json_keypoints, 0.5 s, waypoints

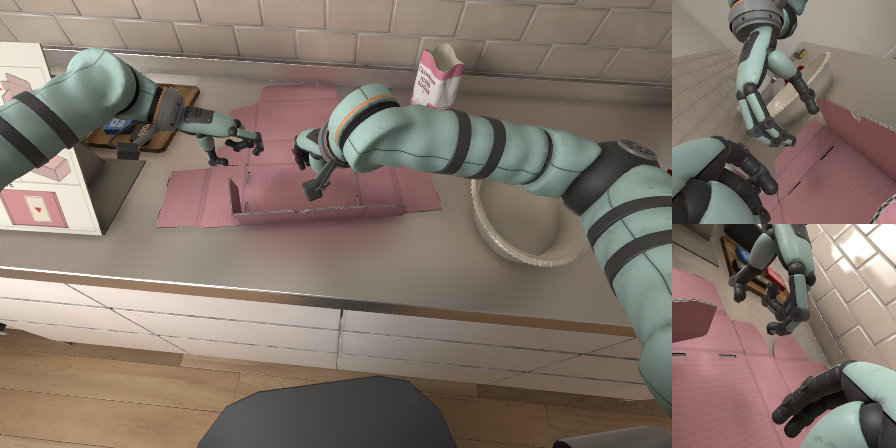R 483 -20 105, 12 3 -99, 87 47 11, 39, tips 13 15 104, 18 67 106, 4 66 105. L 534 99 100, -1 -31 -95, 3 95 -31, 31, tips 13 -10 91, 13 -70 91, 5 -36 63. Base. Head -7 50. Camera 125 -9 485, 55 -8 -83, -12 -99 1
{"right": {"points": [469.6, -23.0, 223.8, 457.7, -34.0, 101.3, 509.3, -6.0, 108.0], "thumb": [13.0, 14.7, 104.5], "index": [17.5, 66.6, 105.6], "middle": [3.7, 66.2, 105.1]}, "left": {"points": [534.9, 136.0, 213.6, 534.5, 122.9, 91.6, 532.9, 74.6, 107.4], "thumb": [13.0, -9.6, 90.9], "index": [13.0, -69.8, 91.4], "middle": [4.9, -36.3, 62.8]}, "base": [0.0, 0.0, 0.000], "head": [-0.122, 0.867]}

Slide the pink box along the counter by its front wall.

{"right": {"points": [401.7, -27.5, 215.6, 397.4, -27.3, 92.1, 455.5, -28.2, 104.3], "thumb": [13.1, 12.9, 104.3], "index": [17.5, 64.7, 105.6], "middle": [3.7, 65.5, 104.9]}, "left": {"points": [534.4, 136.3, 213.3, 534.1, 123.4, 91.3, 532.5, 75.1, 107.0], "thumb": [13.1, -9.7, 90.9], "middle": [4.9, -36.3, 62.7]}, "base": [-0.1, 0.0, 0.000]}
